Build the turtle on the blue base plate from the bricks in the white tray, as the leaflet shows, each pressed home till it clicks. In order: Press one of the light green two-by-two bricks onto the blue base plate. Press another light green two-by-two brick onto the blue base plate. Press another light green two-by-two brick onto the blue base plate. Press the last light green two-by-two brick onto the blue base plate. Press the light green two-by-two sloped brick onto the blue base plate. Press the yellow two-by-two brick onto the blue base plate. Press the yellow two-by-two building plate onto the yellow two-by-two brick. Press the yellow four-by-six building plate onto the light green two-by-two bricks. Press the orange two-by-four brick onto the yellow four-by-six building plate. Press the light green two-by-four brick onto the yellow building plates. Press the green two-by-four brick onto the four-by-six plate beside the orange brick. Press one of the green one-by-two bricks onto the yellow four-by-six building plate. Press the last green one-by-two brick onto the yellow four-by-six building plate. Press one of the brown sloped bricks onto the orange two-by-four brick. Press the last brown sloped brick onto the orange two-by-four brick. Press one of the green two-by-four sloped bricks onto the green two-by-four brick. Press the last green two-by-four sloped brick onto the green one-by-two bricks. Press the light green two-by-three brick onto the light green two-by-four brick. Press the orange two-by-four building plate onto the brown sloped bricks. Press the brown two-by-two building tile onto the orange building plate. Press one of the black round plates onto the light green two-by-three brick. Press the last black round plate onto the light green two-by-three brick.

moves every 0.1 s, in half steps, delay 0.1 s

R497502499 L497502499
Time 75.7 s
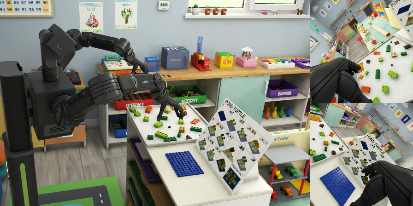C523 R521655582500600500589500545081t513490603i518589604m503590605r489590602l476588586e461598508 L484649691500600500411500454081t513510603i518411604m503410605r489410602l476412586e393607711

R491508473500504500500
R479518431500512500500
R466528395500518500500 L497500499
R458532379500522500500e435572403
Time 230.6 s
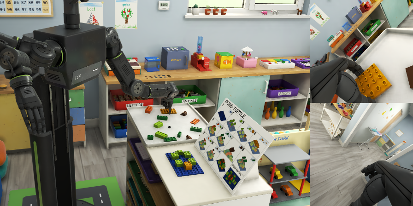C523 R413617482500600500562500422081t513490603i518589604m503590605r489590602l476588586e331555529 L531717738500600501516501401061t513499605i520425606m505425606r492466554l482467549e477656669

L498452501
L500462500t500497500
L500480500
hold
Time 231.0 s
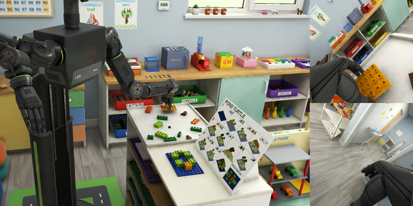C523 R413617482500600500562500422081t513490603i518589604m503590605r489590602l476588586e331555529 L531711738500600501516501401061t513499605i520425606m505425606r492466554l482467549e476657667

hold
hold
L500492483500506500500
L503484464500512500500
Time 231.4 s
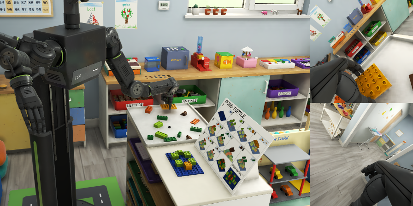C523 R413617482500600500562500422081t513490603i518589604m503590605r489590602l476588586e331555529 L531710738500600501516501401061t513499605i520425606m505425606r492466554l482467549e476657667

L504482436500520500500
L508486413500526500500
L510492390500532500500
L511496377500538500500
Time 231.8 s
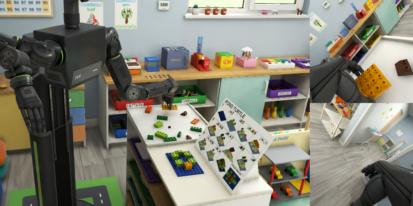C523 R413617482499600500562500422081t513490603i518589604m503590605r489590602l476588586e331555529 L532707727500600501505501400061t513499605i520425606m505425606r492466554l482467549e472660660

L511498368500540500500
L511500366500540500500e443514433
L512500366500540500500e434514464
L513500367500540500500e428512497
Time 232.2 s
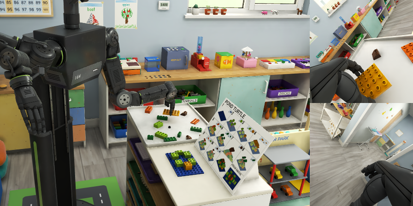C523 R413617482499600500562501422081t513490603i518589604m503590605r489590602l476588586e331555529 L534706705500600502482502402061t513499605i520425606m505425606r492466554l482467549e463663647

L512500366500540500500e429512522
L511502366497542499500e440508533
L510502364497542499500e454504530
L510502364497542499500e469502515
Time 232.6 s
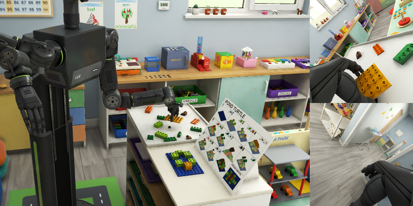C523 R413617482499600500562501422081t513490603i518589604m503590605r489590602l476588586e331555529 L536705683501600503459503409061t513499605i520425606m505425606r492466554l482467549e452665648

L512502364498540501500e482500503
L512502366498540501500e491500499
L512502366498540501500e498500494
L511500366498542501500e502500488
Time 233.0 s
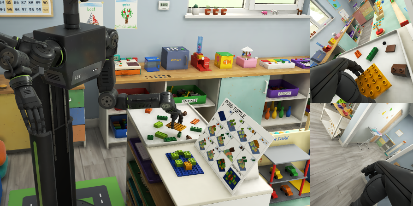C523 R413617482500600500562501422081t513490603i518589604m503590605r489590602l476588586e331555529 L538705662501600502442503419061t513499605i520425606m505425606r492466554l482467549e448665650

L511500366498542501500e510500487
L511500368498542501500e514498481
L513500367497540499500e524498484
L513500367497540499500e529498480
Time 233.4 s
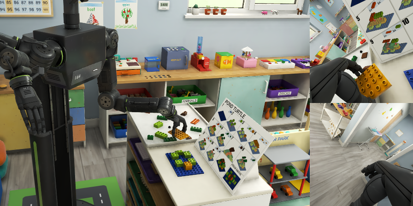C523 R413617482500600500562501422081t513490603i518589604m503590605r489590602l476588586e331555529 L540704640501600502424502435061t513499605i520425606m505425606r492466554l482467549e449665647

L512500366497540499500
L513502367498542501500e538494476
L512506376498538501500e545492484
L510512392498534501500e542492485
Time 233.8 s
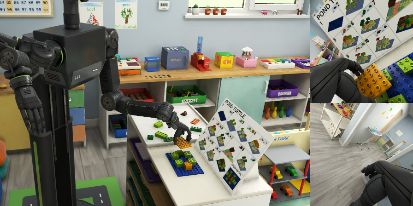C523 R413617482500600500562501422081t513490603i518589604m503590605r489590602l476588586e331555529 L542704614502600501410502457061t513499605i520425606m505425606r492466554l482467549e454665643

L508524419498528501500e531492485
L505532444497520499500e518494486
L503528471499512498500
L500518489
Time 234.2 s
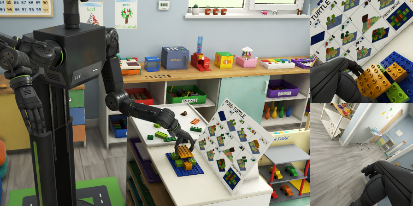C523 R413617482500600500562501422081t513490603i518589604m503590605r489590602l476588586e331555529 L544707600502600501404502471061t513499605i520425606m505425606r492466554l482467549e460663640

hold
hold
L499502503498500501500
hold
hold
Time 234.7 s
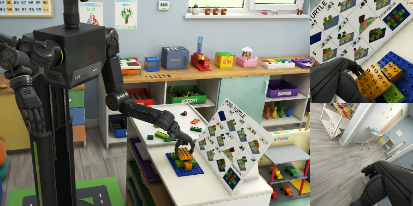C523 R413617482500600500562501422081t513490603i518589604m503590605r489590602l476588586e331555529 L544709599502600501404503473061t513499605i520425606m505425606r492466554l482467549e460663640

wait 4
L500502504
hold
hold
L501502502
hold
hold
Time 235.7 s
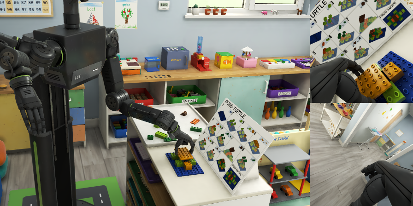C523 R413617482500600500562501422081t513490603i518589604m503590605r489590602l476588586e331555529 L544709599502600500404502473061t513499605i520425606m505425606r492466554l482467549e460663640

L498504501
L497506499
L497512499502502499500
L498516501
L500514500
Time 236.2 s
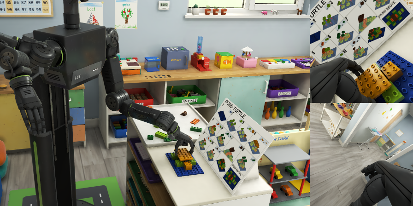C523 R413617482500600500562501422081t513490603i518589604m503590605r489590602l476588586e331555529 L543710599502600501404502473061t513499605i520425606m505425606r492466554l482467549e460663640

L500512500500500500500
hold
L500506500
hold
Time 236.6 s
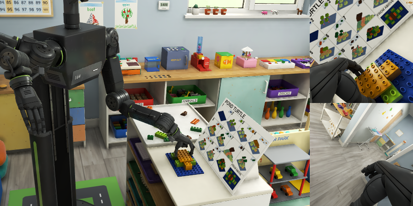C523 R413617482500600500562501422081t513490603i518589604m503590605r489590602l476588586e331555529 L543711599502600501404502473061t513499605i520425606m505425606r492466554l482467549e460663640

L500506500
L501508502
L499508503
L499506503
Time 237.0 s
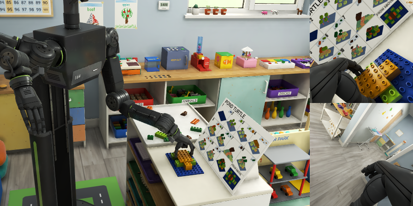C523 R413617482500600500562501422081t513490603i518589604m503590605r489590602l476588586e331555529 L543712599502600501404502473061t513499605i520425606m505425606r492466554l482467549e460663639

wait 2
Lt500499500i500501500
Lt500501500i500501500m500501500
Li500499500m500499500
Lt500502500i500498500m500498500
Lt500502500i500497500m500497500
Lt500503500i500496500m500495500
Li500496500m500495500r500500501l500500501
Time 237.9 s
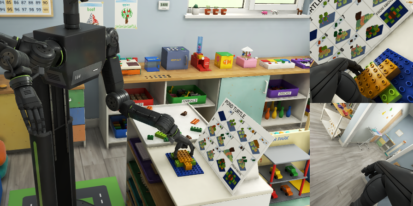C523 R413617482500600500562501422081t513490603i518589604m503590605r489590602l476588586e331555529 L543713599502600501404502473064t513501604i521424606m505423606r492466554l482467549e460663639

hold
Li499498500
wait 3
L501496502
L501486502
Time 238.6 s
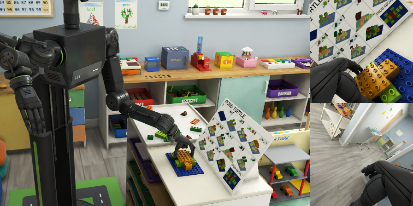C523 R413617482500600500562501422081t513490603i518589604m503590605r489590602l476588586e331555529 L543712599502600501404502473072t513503604i520418606m505418606r492466555l482467550e460663639

L499478503499504498500
L498474501500512496500
L496476502501522491500
L497486503502532488500e498506548
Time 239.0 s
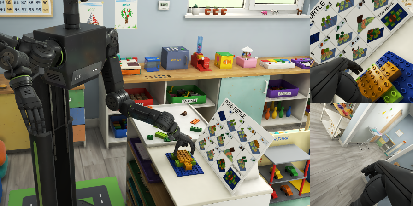C523 R413617482500600500562501422081t513490603i518589604m503590605r489590602l476588586e331555529 L543709599503600501403503475072t513503604i520418606m505418606r492466555l482467550e460663640

L497494503501538487500e507502566
L497498503501540487500e517498579
L497500503498540486500e520494581
L498500505498540486500
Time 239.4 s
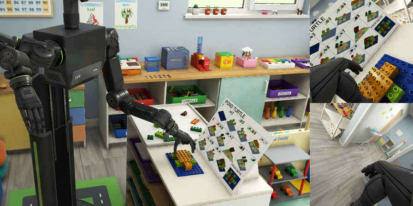C523 R413617482500600500562501422081t513490603i518589604m503590605r489590602l476588586e331555529 L543707599511599501401511495072t513503604i520418606m505418606r492466555l482467550e460664650

L497500503497540486500
L495500504497540486500
L498500505497540486500
L498502505495540487500
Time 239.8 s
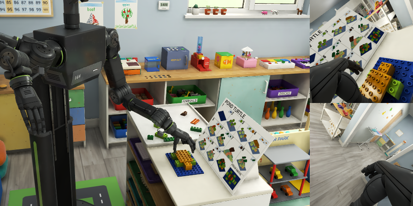C523 R413617482500600500562501422081t513490603i518589604m503590605r489590602l476588586e331555529 L543706599519598496404519518072t513503604i520418606m505418606r492466555l482467550e462662661

L498500505494540485500
L499500507492540486500
L498500505494534490500
hold
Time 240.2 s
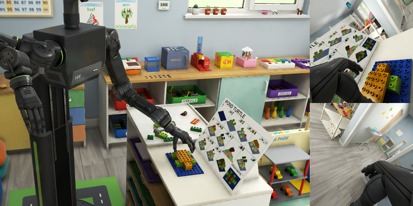C523 R413617482500600500562501422081t513490603i518589604m503590605r489590602l476588586e331555529 L543706599525596489412528539072t513503604i520418606m505418606r492466555l482467550e464660671

hold
hold
L501502502
hold
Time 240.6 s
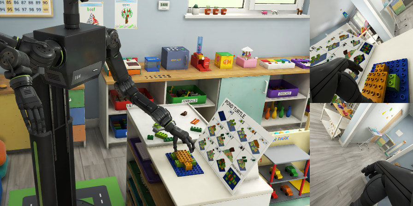C523 R413617482500600500562501422081t513490603i518589604m503590605r489590602l476588586e331555529 L543706599526595485417530547072t513503604i520418606m505418606r492466555l482467550e466658675

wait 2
Lt504498501i500497499
Lt525484501i501491497m500492500r500501504l500500501
Lt545460490i502474488m499480498r498493529l500500514
Lt544439474i502467480m499464488r495457545l493482534
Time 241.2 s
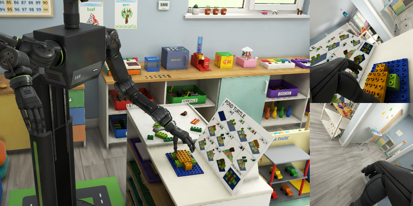C523 R413617482500600500562501422081t513490603i518589604m503590605r489590602l476588586e331555529 L543706599526595485417530546070t528495606i520412604m505413606r492467558l482467551e466658675

Lt517431461m498467485r492420526l485446530
Lt490445466m499479487r493421497l484436510
Lm499491493r499452481l489449488
Lt488488493i499502502m500498498l496478487
